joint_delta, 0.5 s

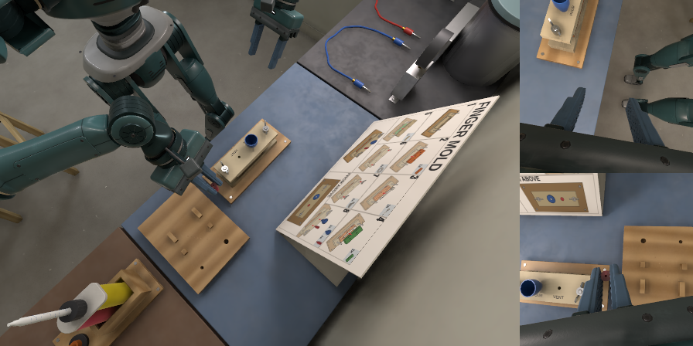R joints 73 58 -78 119 -121 74 54, 492 -214 148, 48 8 -88, 16 -99 -1, 12. L joints 81 58 -87 120 -79 64 -37, 375 120 150, -5 -49 -87, -100 10 0, 56. Torso joints 453. Base. Camera 674 -281 672, -22 26 -94, 80 59 -2

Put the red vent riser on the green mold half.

R492380465548437555608495
